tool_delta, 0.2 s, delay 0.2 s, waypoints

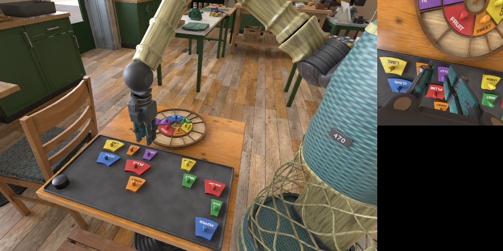R -141 471 547, -1 100 1, 92 1 -40, 30. Base. Camera 1299, 2 61 80, 100 -3 0

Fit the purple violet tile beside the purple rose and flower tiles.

R457517517499499528500 B500500501
